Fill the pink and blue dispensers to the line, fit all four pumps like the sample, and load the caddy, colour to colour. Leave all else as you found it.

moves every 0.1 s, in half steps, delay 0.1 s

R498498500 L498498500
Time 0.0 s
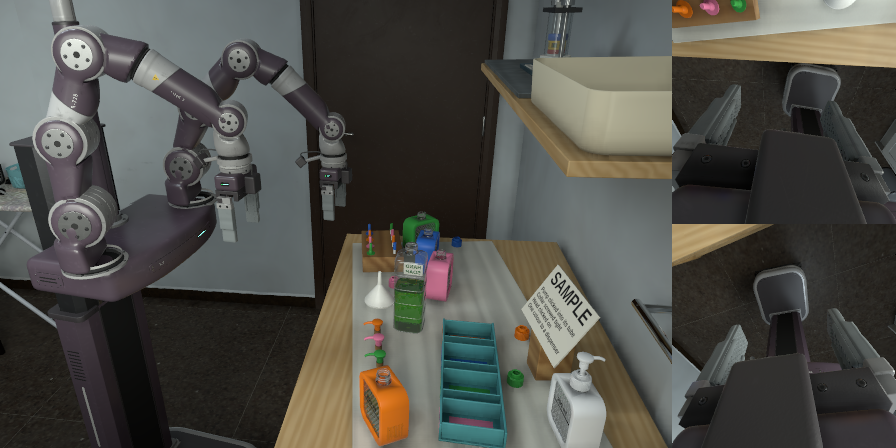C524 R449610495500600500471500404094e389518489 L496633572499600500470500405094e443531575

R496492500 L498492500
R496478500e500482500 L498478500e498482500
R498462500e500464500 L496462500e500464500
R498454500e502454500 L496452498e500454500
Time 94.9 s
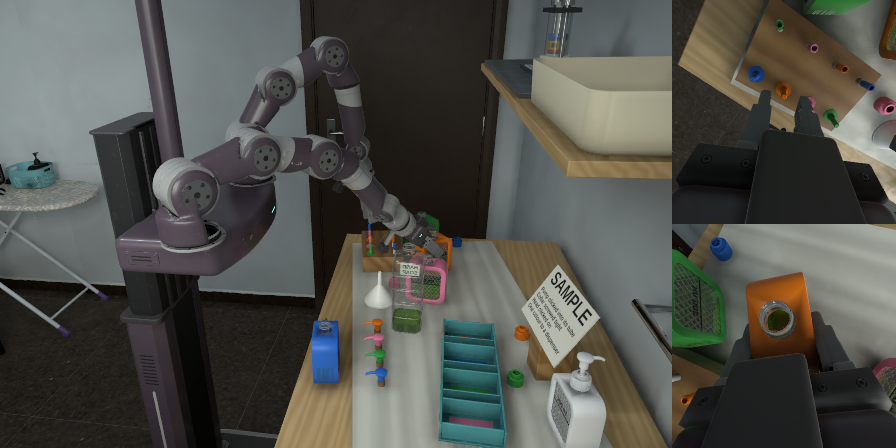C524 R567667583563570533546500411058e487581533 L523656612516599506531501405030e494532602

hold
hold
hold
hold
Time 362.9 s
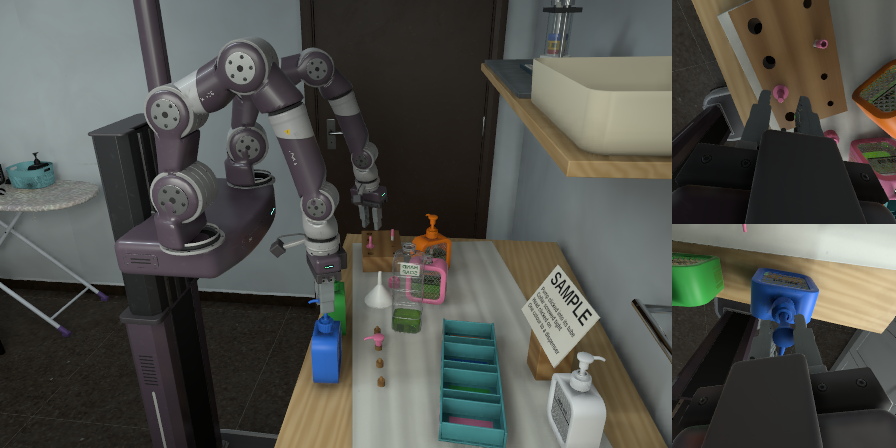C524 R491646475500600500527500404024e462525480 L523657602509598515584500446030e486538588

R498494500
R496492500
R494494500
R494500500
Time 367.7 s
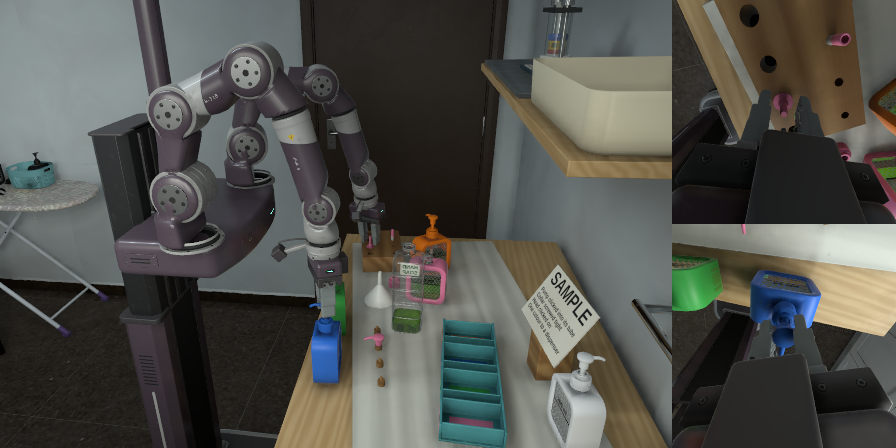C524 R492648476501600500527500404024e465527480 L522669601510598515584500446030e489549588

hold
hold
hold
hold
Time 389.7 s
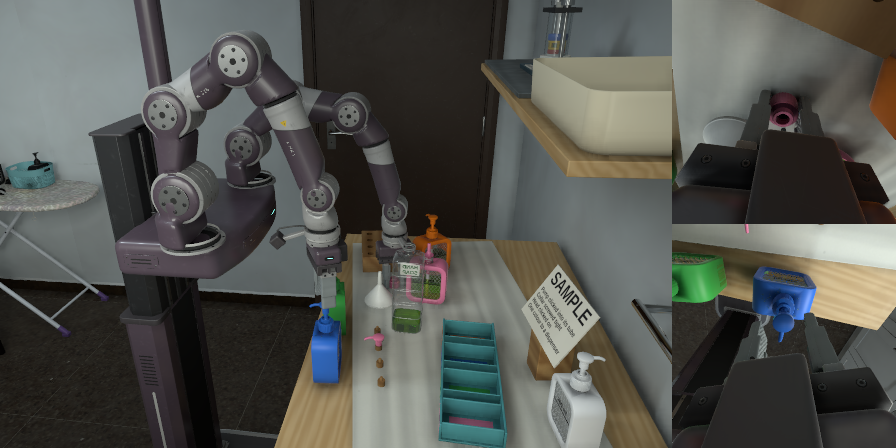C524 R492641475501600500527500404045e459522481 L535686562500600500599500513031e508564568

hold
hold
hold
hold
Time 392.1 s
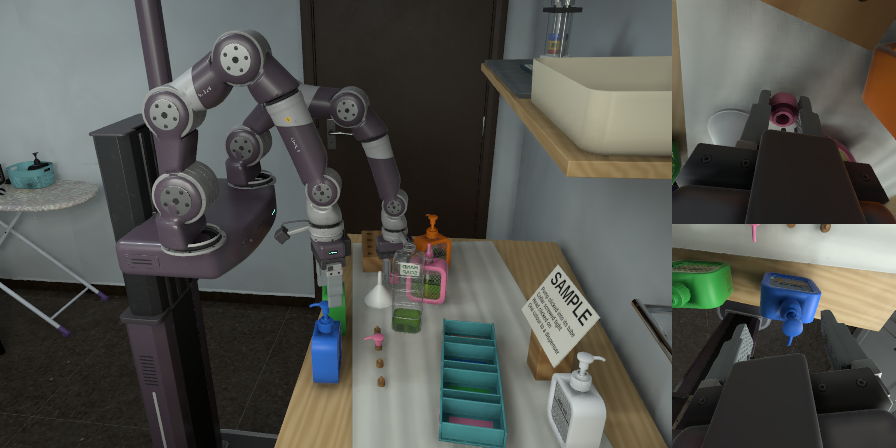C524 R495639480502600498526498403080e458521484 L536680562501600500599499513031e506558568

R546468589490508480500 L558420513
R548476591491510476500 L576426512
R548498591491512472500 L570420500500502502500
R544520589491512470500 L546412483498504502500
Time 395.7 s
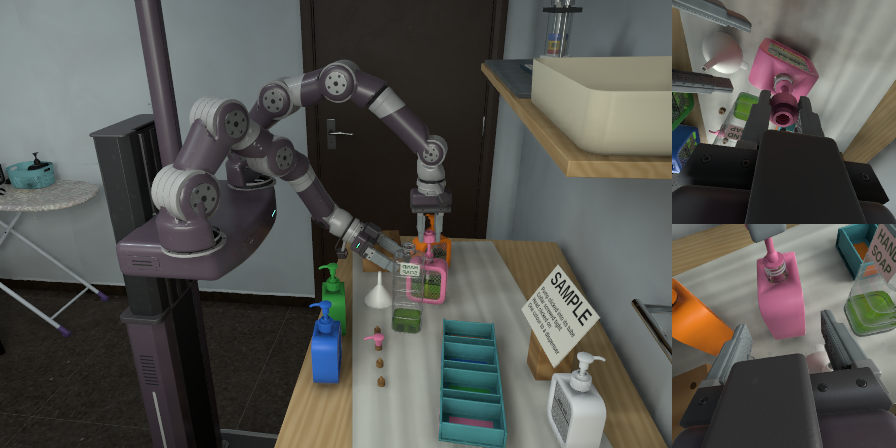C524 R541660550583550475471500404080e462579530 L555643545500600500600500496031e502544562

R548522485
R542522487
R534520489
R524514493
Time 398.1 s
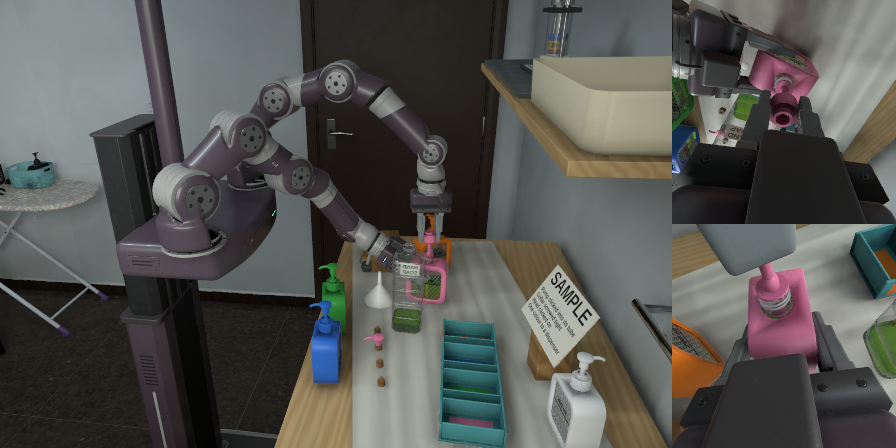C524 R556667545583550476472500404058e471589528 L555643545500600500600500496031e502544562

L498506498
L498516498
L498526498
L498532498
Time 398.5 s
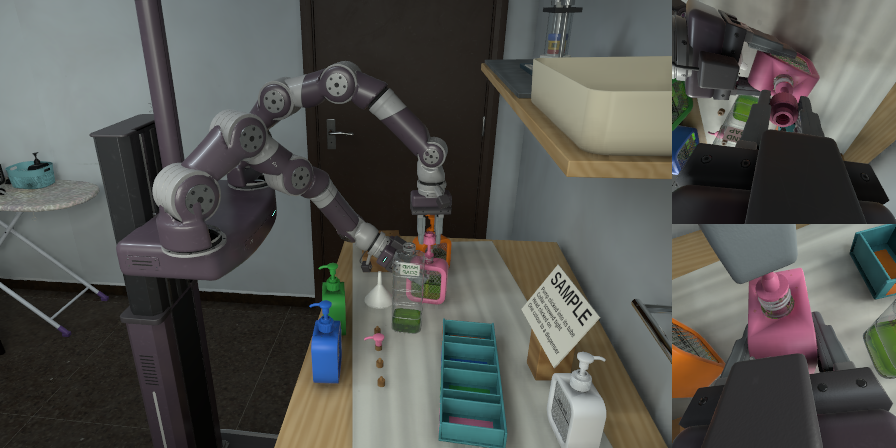C524 R556667545583550476472500404058e471589528 L556645545500600500600500496031e502545561

L498530498
L498526498
L496524500502492500500
L496516500500454500500
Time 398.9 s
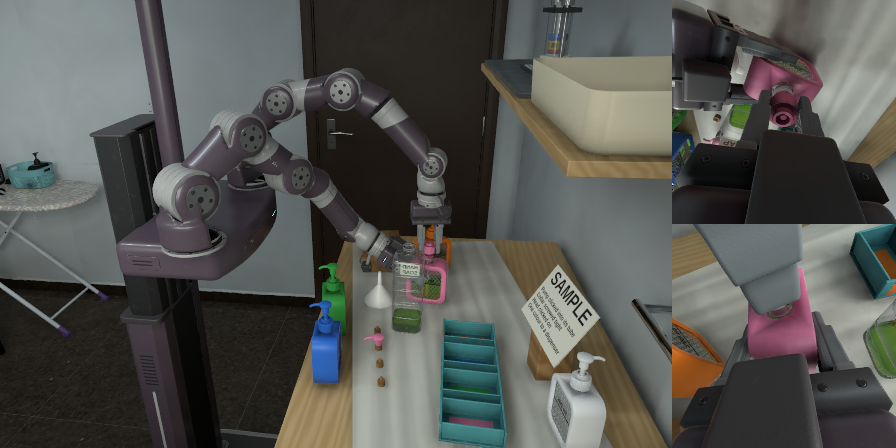C524 R556667545583550476472500404058e471589528 L556652545500600500600500496031e505549561

L498508498500412500500
L498504498500388500500
L498502498500392498500
L498500500500432498500
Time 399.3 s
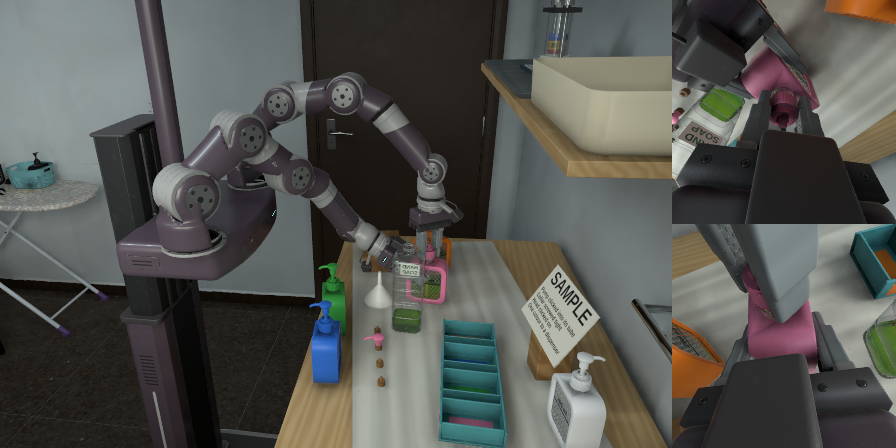C524 R556667545583550476472500404058e471589528 L555655545499600500588500547031e505551560

L498498500500474500500
hold
hold
hold
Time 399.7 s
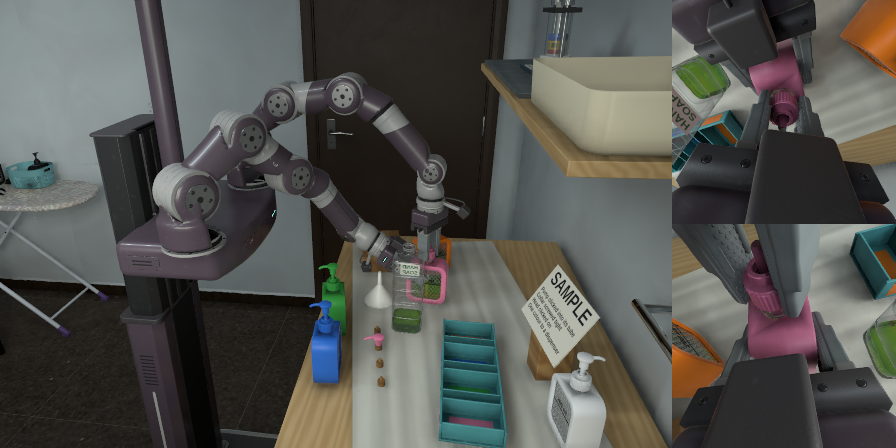C524 R556667545583550476472500404058e471589528 L555655545500600500570500572031e505551561

L498502498
L498504498500508498500
L498504498500546498500
L498500498500590500500
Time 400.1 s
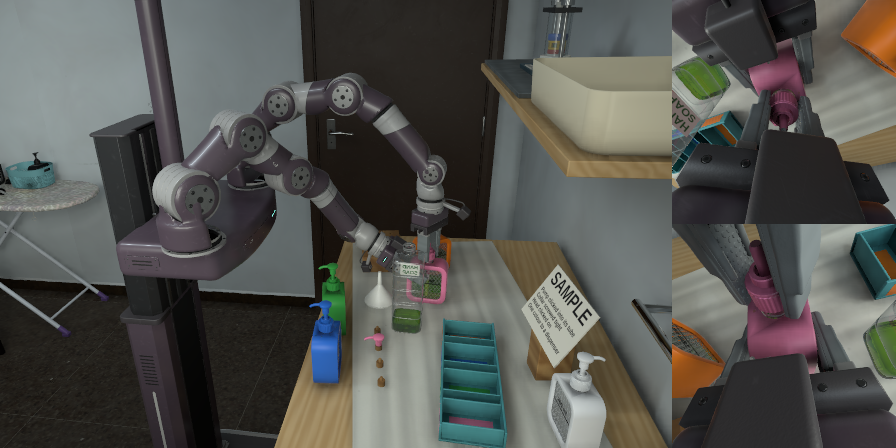C524 R556667546583550476472500404058e471589528 L555656545500600500571500570031e506551560

L498498498502614500500
L498498498502618498500
L498498498500618500500
L498498498500618500500
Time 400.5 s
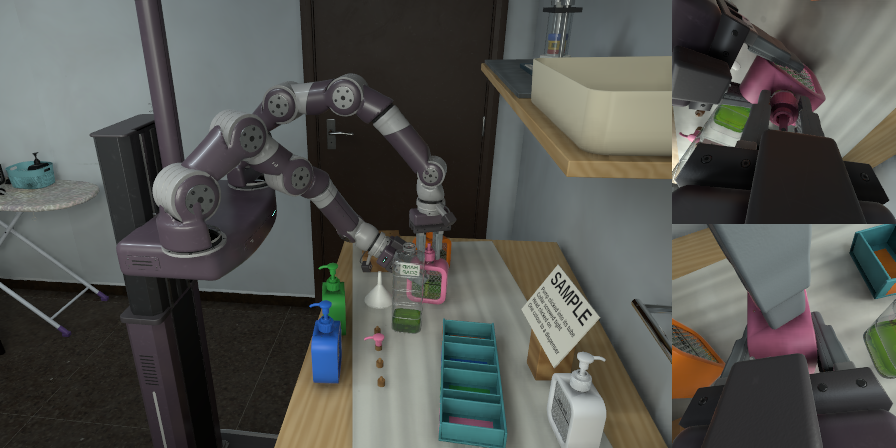C524 R556667545583550476472500404058e471589528 L555656545500600500600500505031e506551560

L498498498502618500500
L498498498502618498500
L498498498500620498500
L496498498500618500500
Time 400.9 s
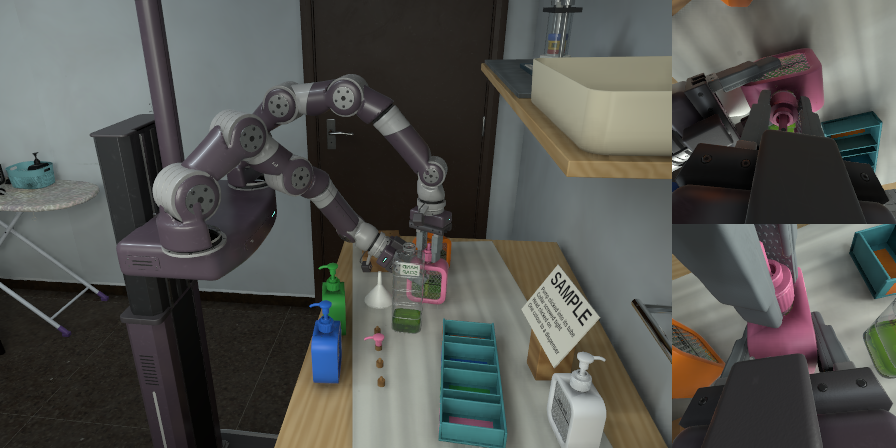C524 R556667545583550476472500404058e471589528 L556656545500600500569500428031e506552560

L496498498502616500500
L496500498502618498500
L496500498500618498500
L496500498500620500500
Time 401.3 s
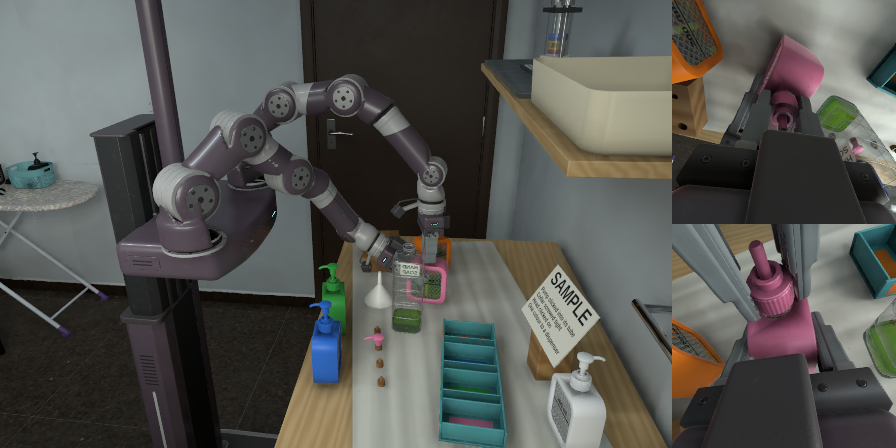C524 R556667545583550476472500404058e471589528 L556656545500600500491500400031e506552560

L496500498502618500500
L494500498502618500500
L494500500500618498500
L494500500500618500500
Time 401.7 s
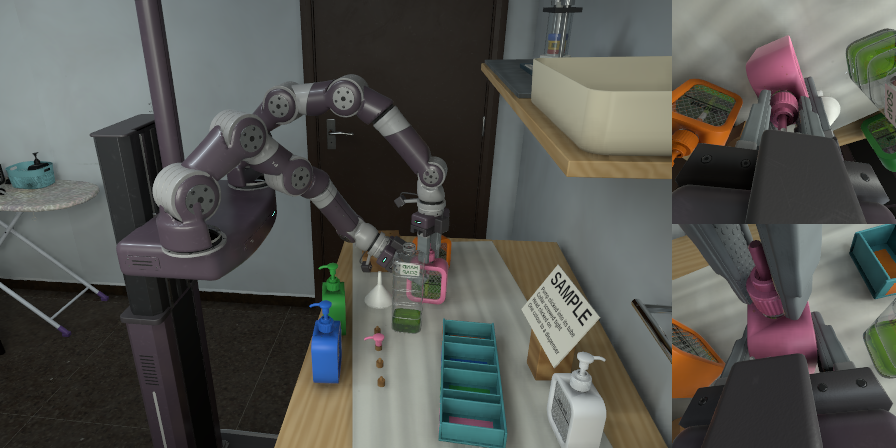C524 R556667545583550476472500404058e471589528 L556656545500600500419500441031e506552560

L496500500500618500500
L496500500502618500500
L496500502502618500500
L496500502500618500500
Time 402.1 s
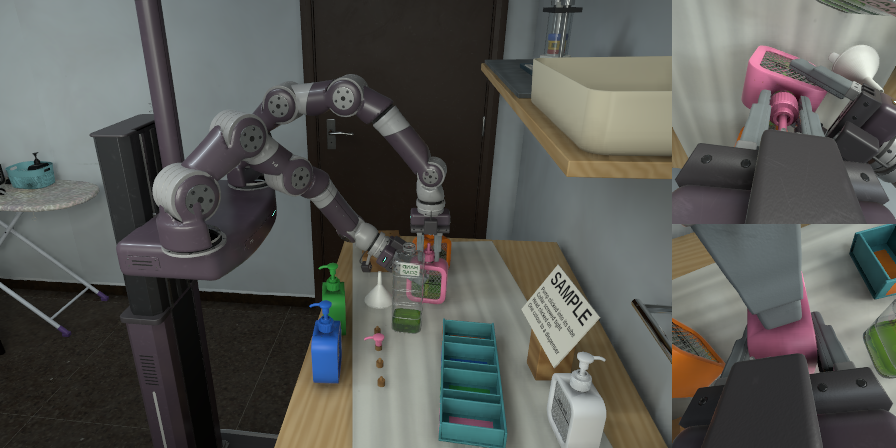C524 R556667545583550476472500404058e471589528 L555656545500600500403500523031e506552560

L496500502500616500500
L496500502502618498500
L498500502502618498500
L498500502502610500500
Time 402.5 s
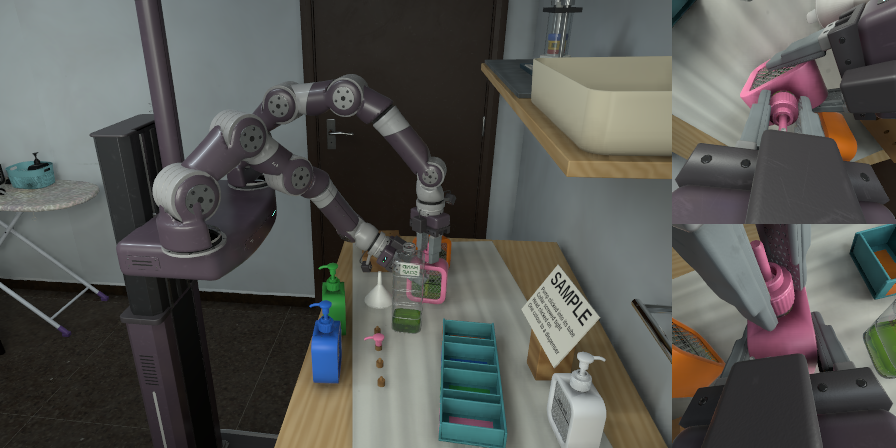C524 R556667546583550476472500404058e471589528 L555657545500600500453500588031e506552560

L498500500502572500500
L498498500500528500519
hold
hold
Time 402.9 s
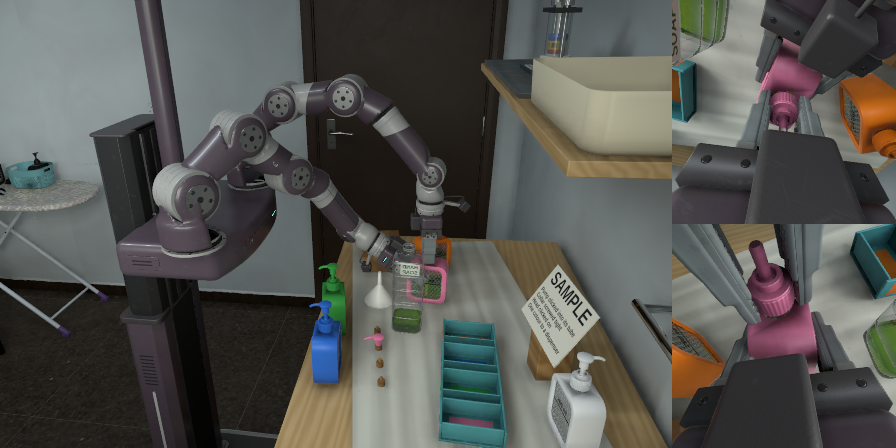C524 R556667545583550476472500404058e471589528 L555657545500600500504500600039e506552560

hold
hold
hold
hold
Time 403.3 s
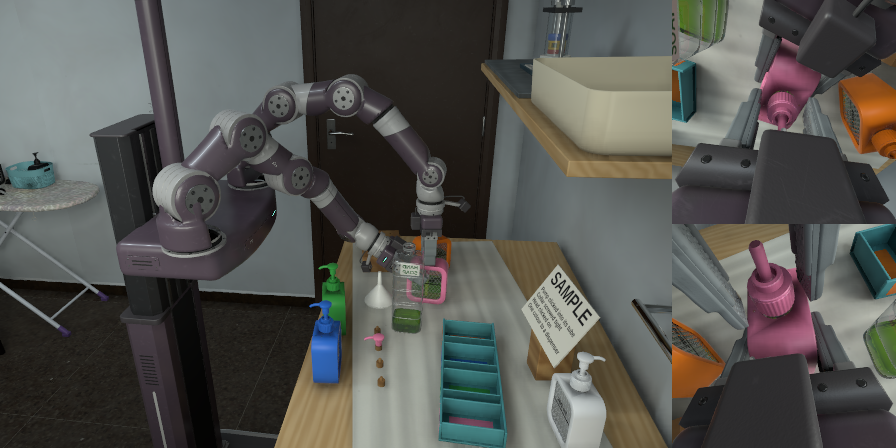C524 R556667545583550476472500404058e471589528 L555657545500600500504500600050e506552560

hold
L496498498
hold
hold
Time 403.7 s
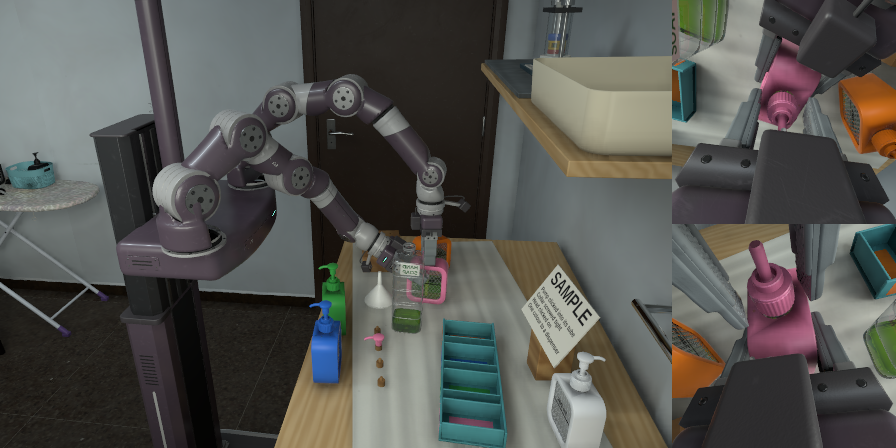C524 R556667545583550476472500404058e471589528 L555657545500600500504500600050e506552560

L498498498
hold
hold
L498498498500456500500
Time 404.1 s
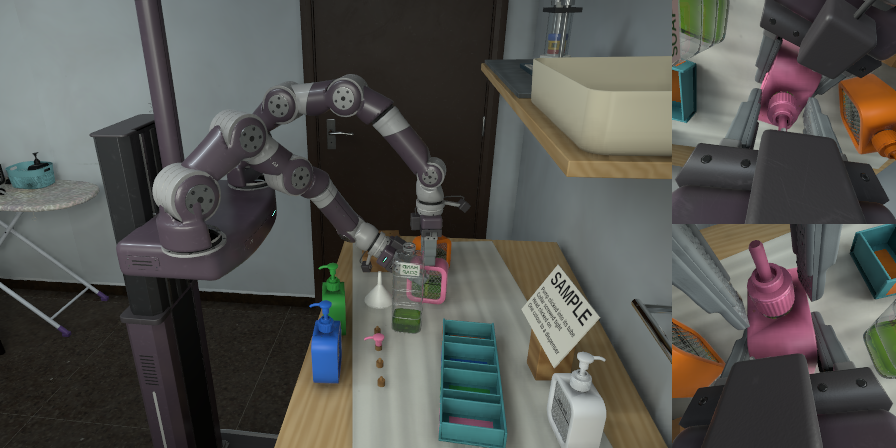C524 R556667545583550476472500404058e471589528 L555657545500600500504500600050e506552560

L498498498500410500500
L496498498500390500500
L496498498500390500500
L498498498500390500500
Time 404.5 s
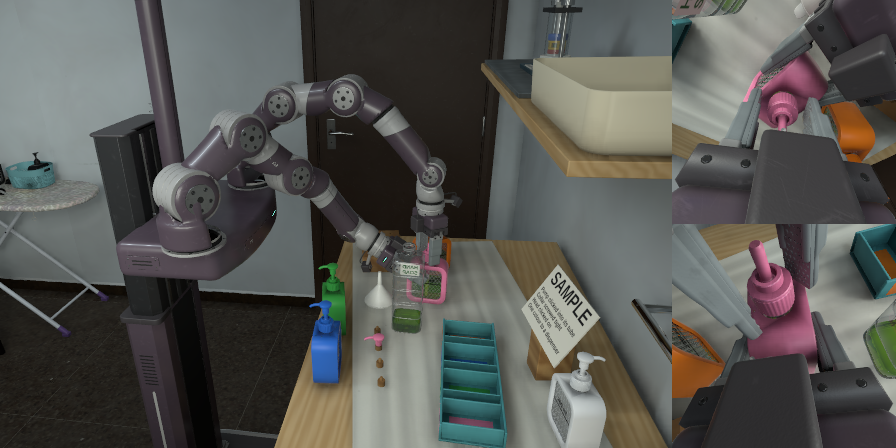C524 R556667545583550476472500404058e471589528 L555657545500600500454500589050e506552560

L498498498500388500500
L498498498500388500500
L498498498500388500500
L498496498500388500500
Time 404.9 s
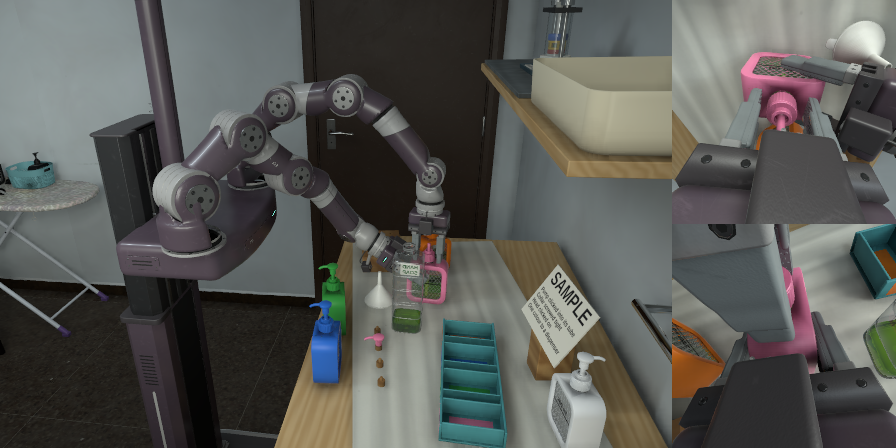C524 R556667545583550476472500404058e471589528 L555657545500600500404500529050e506552560

L498496498500388500500
L498498498500388500500
L498498498500388500500
L498498498500388500500
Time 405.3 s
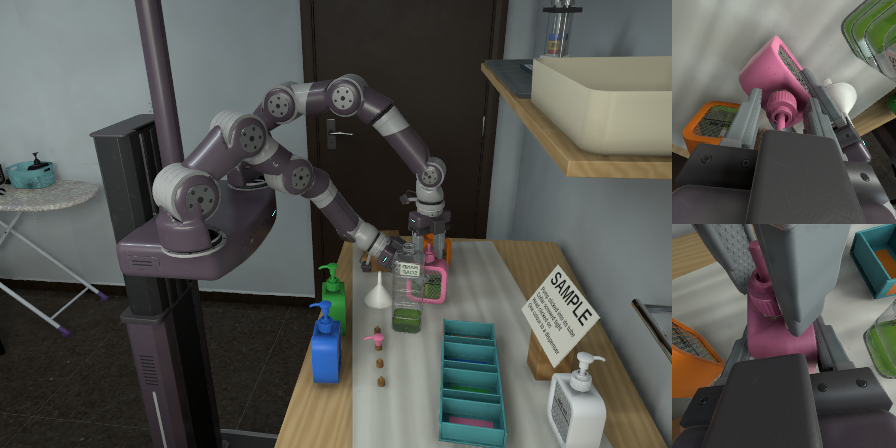C524 R556667545583550476472500404058e471589528 L555657545500600500413500450050e506552560

L498498498500390500500
L498498498500390500500
L498498498500388500500
L498498498498388500500
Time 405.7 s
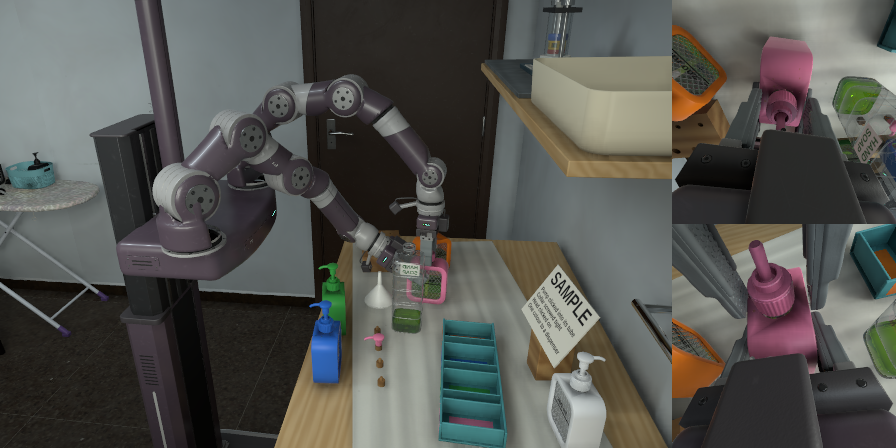C524 R556667545583550476472500404058e471589528 L555657544500600500476500403050e506552560

L498498500498388500500
L498498500500388500500
L498498500500388500500
L498498498500388500500
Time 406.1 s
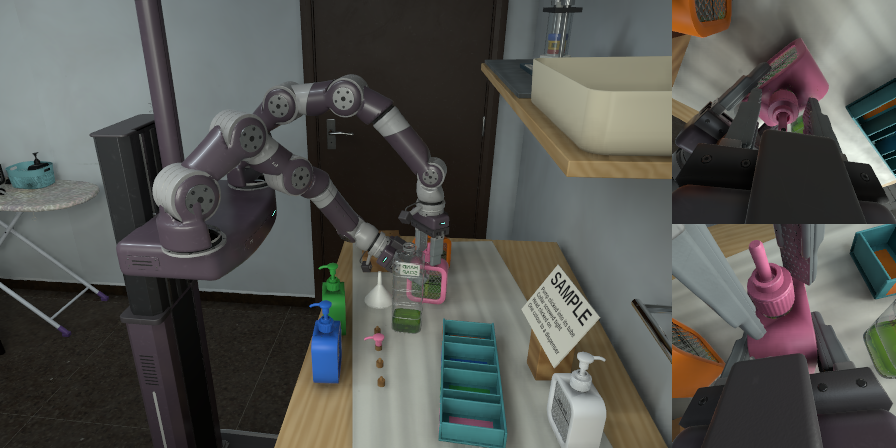C524 R556667545583550476472500404058e471589528 L555657545500600500554500416050e506552560

L498498500500388500500
L498498500500388498500
L498498500500388498500
L496498498500388500500
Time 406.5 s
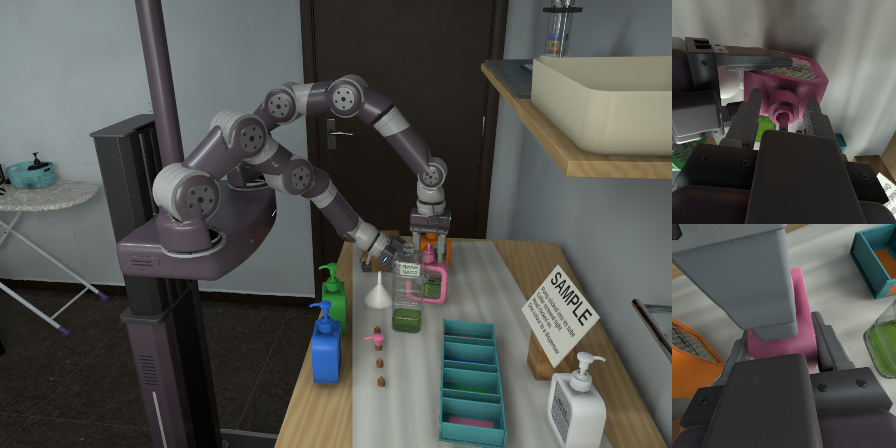C524 R556667545583550476472500404058e471589528 L556657545500600500598500481050e506552560

L498498498500388500500
L498498500500388500500
L496498500500396498460
L496498498500434498460
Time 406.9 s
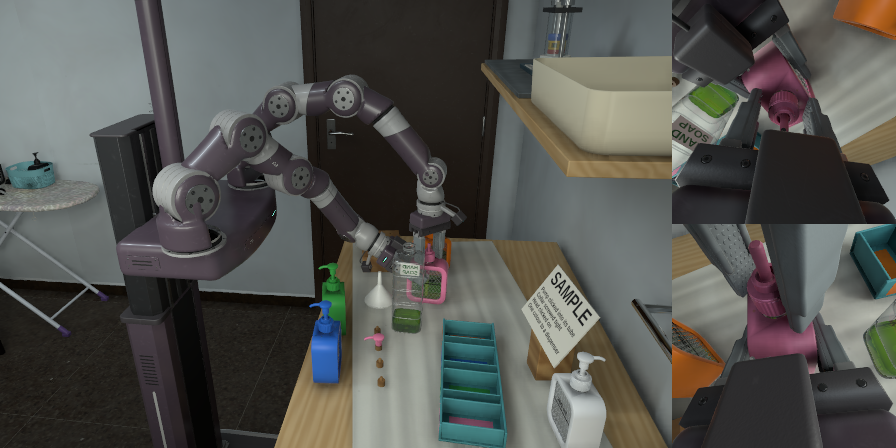C524 R556667545583550476472500404058e471589528 L555657545500600500581500558050e506552560

L498498498500474500460
hold
hold
hold
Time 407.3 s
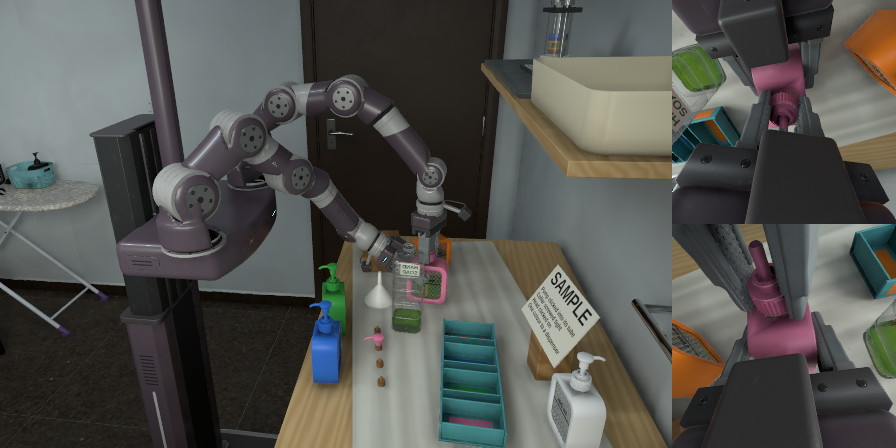C524 R556667545583550476472500404058e471589528 L555657545500600500561500580031e506552560

hold
hold
hold
L498498498500546500500
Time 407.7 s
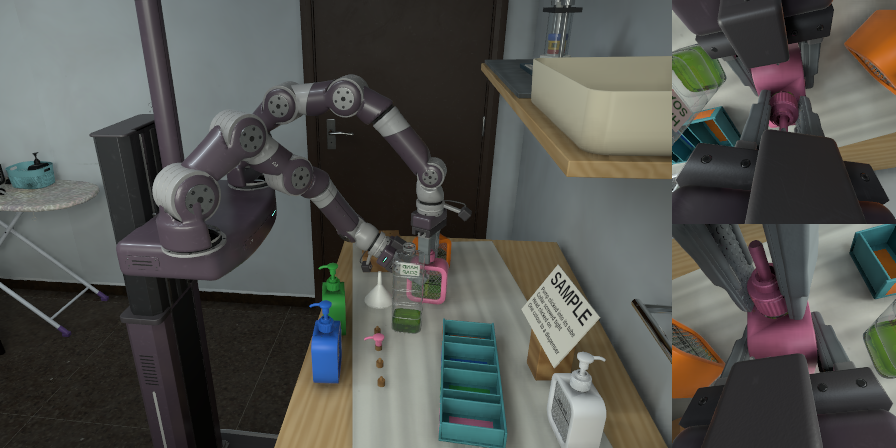C524 R556667545583550476472500404058e471589528 L555657545500600500561500579031e506552560

L498498498500590500500
L498498498500610500500
L498498496500610500500
L498498496500612500500
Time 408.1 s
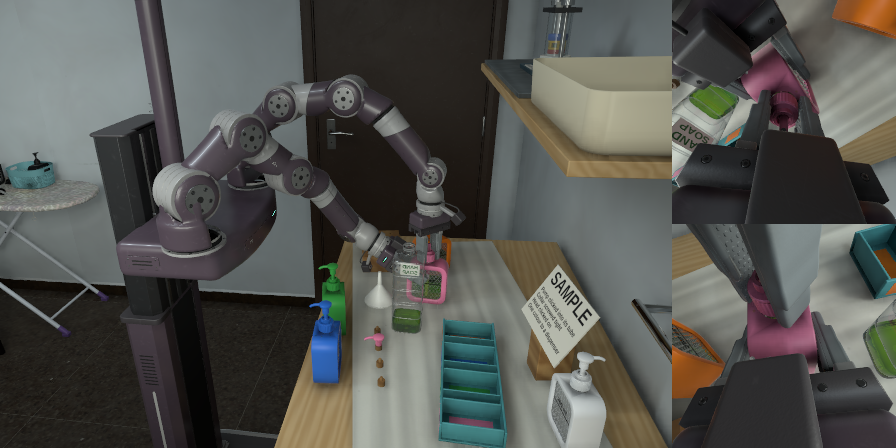C524 R556667545583550476472500404058e471589528 L555657545500600500592500539031e506552560

L498498496500614500500
L498498496500612500500
L496498496500610500500
L496498496502610500500
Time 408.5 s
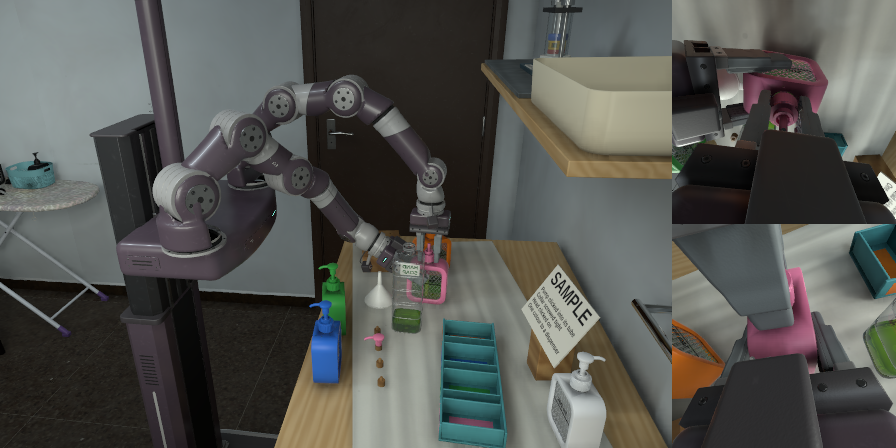C524 R556667545583550476472500404058e471589528 L556657545500600500592500460031e506552560

L496498496502612500500
L496498496502612500500
L496498496502612500500
L494498498500612500500
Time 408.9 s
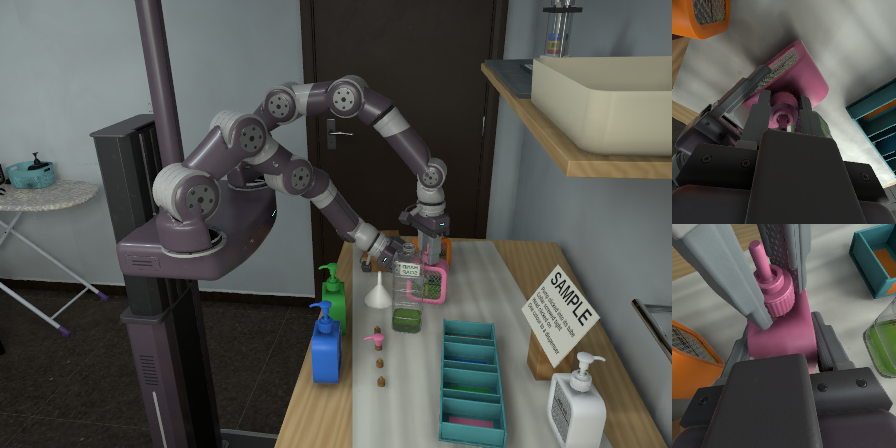C524 R556667545583550476472501404058e471589528 L556657545500600500535500406031e506552560

L494498498500612500500
L494498498502612500500
L494496498502612500500
L494496498502612500500
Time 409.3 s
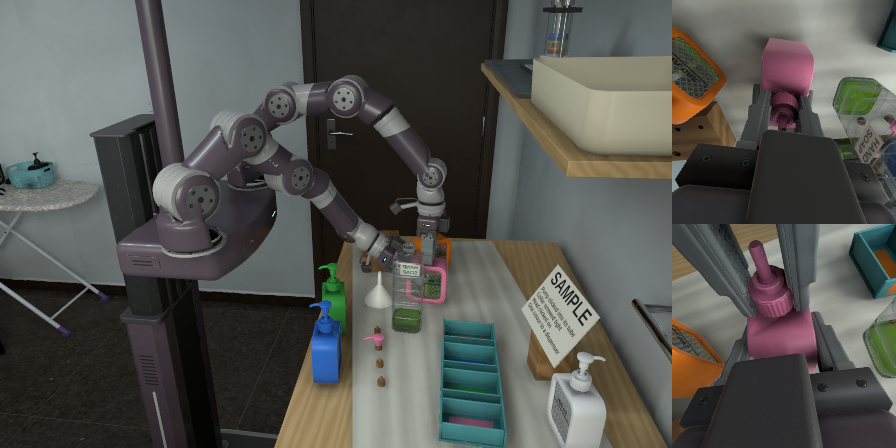C524 R556667545583549476472500404058e470589528 L556657545500600500456500410031e506552560

L494498498502612500500
L494498498502614500500
L494498500500612500500
L494498500500614500500
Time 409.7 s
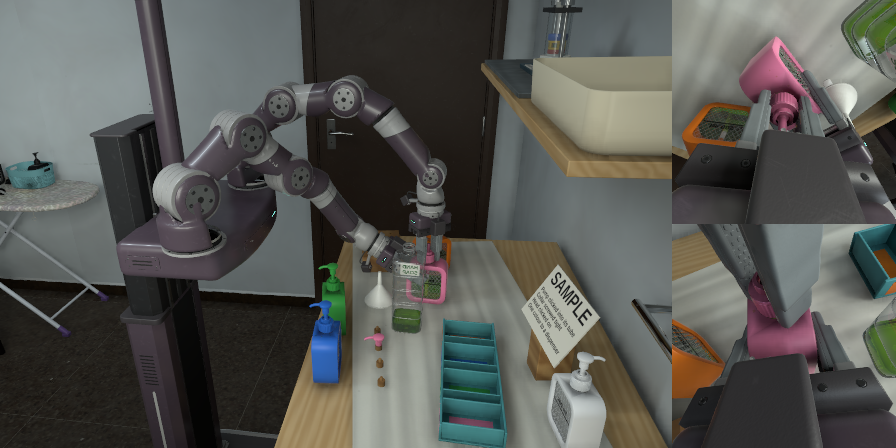C524 R556667545583550475471500404058e470590528 L555657544500600500405500469031e506552560

R500498500500496500500 L496496500500616498500
L496496498502616500500
L496498500502620500500
L496498498502618500500
